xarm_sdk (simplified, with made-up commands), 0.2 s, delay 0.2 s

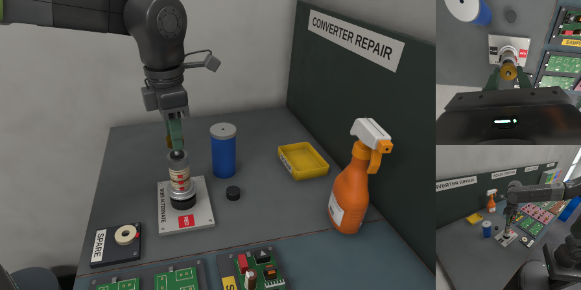R 516 -106 1121, 1 0 -100, -47 -88 0, 36. Base. Camera 212 -501 1434, 61 56 -56, 66 -75 -4
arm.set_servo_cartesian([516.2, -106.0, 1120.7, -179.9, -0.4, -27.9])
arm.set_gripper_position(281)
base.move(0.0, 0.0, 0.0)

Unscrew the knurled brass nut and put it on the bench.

arm.set_servo_cartesian([502.7, -87.2, 1163.8, -180.0, 0.1, -40.8])
arm.set_gripper_position(0)
base.move(-0.2, -0.1, 0.0)
